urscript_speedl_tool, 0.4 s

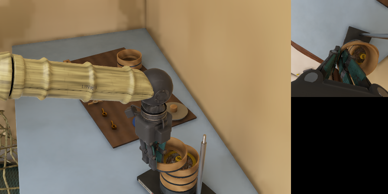R 18 744 759, -1 100 1, 80 0 60, 9. Base. Camera 942, 0 58 81, 100 0 0

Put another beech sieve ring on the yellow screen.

speedl(in_tool([0.001, 0.100, 0.020, -0.02, -0.01, 0.00]), a=5)
rq_move(254)
set_base([0.000, 0.000, 0.000])
